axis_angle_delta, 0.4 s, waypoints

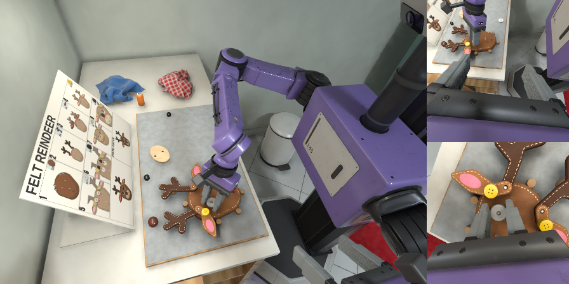R 462 46 55, 22 23 -95, 72 -69 0, 29. L 302 254 239, 17 -82 -55, -98 -9 -18, 94. Base. Camera 539 332 661, -15 -63 -76, -98 17 6

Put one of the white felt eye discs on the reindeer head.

right position: 0.1 -0.1 -0.7; gripper: 1.9
left position: 0.0 0.0 0.0
base: 0.0 0.0 0.0
